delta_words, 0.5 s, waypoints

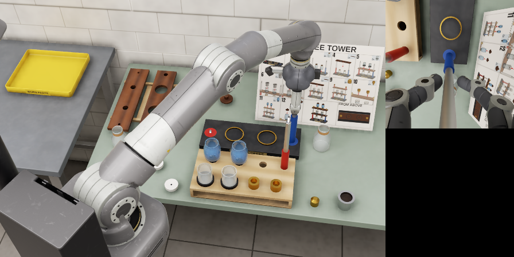R 253 1244 1231, 0 100 0, 19 0 98, 24, tips 0 -24 176, 30 122 160, 0 23 178, -30 125 157. Base. Camera 1451, -5 74 68, 100 7 0

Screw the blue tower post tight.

R down 1 near 1 ccw 55 open 1t500501500i500503497m500500500r500499501
